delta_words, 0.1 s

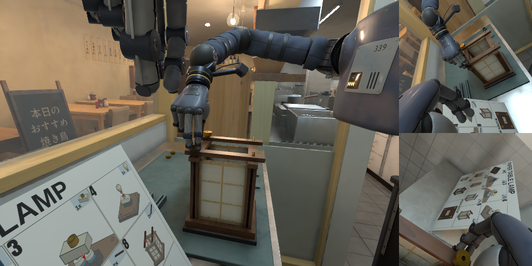R -4 141 463, 0 100 0, -25 0 -97, 18, tips 15 30 124, 24 62 125, 7 63 125, -10 42 56, -22 42 51. L -31 -4 153, 0 100 0, -5 0 -100, 20, tips 15 -29 124, 24 -65 125, 6 -64 125, -10 -40 66, -21 -39 60. Base. Camera 380, 1 24 97, 100 -2 0

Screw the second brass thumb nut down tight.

R up 1 cw 13 close 15t502509498i499496499m499495499r500501500l500500500 L near 1 open 1t500500500i500500500m500500500r500500499l501500499 B500500500
